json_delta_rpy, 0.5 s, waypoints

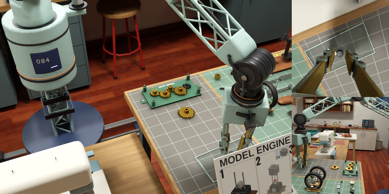R 942 484 38, -1 -1 -100, -49 -87 1, 34. Camera 1496 -24 907, -70 26 -67, 37 93 -1

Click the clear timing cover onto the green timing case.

{"arm": {"position": {"x": 0.3, "y": 0.9, "z": -7.7}, "rotation": {"roll": 0.1, "pitch": -0.2, "yaw": 0.0}, "grip": 0.07}}
